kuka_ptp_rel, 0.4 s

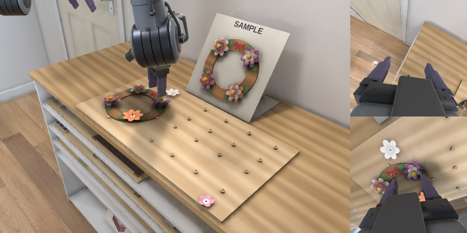R joints -14 18 -20 102 -59 -76 115, 257 -162 74, -1 0 -100, -54 -84 0, 62. L joints 5 2 29 99 -53 -75 25, 507 380 222, 45 0 -89, 0 -100 0, 94. Torso joints 787. Base. Camera -539 -684 612, 72 40 -57, 49 -87 0

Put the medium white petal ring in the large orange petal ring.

R: PTP_REL {A1 7.66, A2 -5.64, A3 5.79, A4 -9.65, A5 1.18, A6 -1.61, A7 -0.45}
L: PTP_REL {A1 0.10, A2 -0.19, A3 0.26, A4 0.14, A5 -0.30, A6 -0.24, A7 0.00}
SET_torso({t1 -1.0})
